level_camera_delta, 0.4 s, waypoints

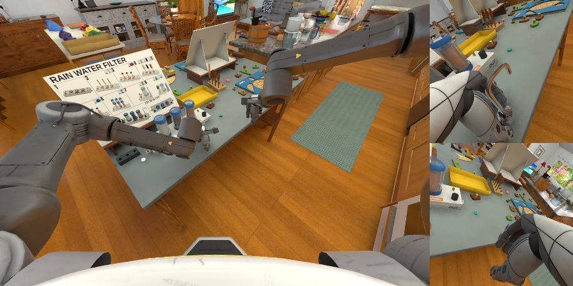R 160 420 486, 0 100 0, 0 0 100, 34, tips 14 26 134, 26 76 135, 7 75 135, -11 43 71. L -40 566 462, 23 97 -5, 14 -9 -99, 45, tips 14 -20 134, 26 -81 135, 6 -82 135, -11 -44 71. Base. Head 0 50. Camera 592, 0 77 64, 100 0 0

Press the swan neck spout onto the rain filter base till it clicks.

R500500500500500500500t500499500r500500499 L501504500500500499501t500500500i500500500r500500499 B500500500
